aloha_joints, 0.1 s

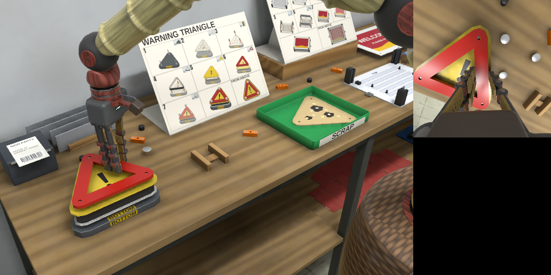R joints -30 42 19 66 0 53 1, 656 369 97, -1 0 -100, 49 -87 0, 29. Torso joints 231. Base. Camera -140 688 709, 67 -50 -55, -60 -80 -1
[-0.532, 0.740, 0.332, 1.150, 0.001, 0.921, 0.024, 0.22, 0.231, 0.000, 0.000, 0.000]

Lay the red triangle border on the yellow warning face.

[-0.531, 0.747, 0.334, 1.147, 0.003, 0.914, 0.022, 0.11, 0.231, 0.000, 0.000, 0.000]
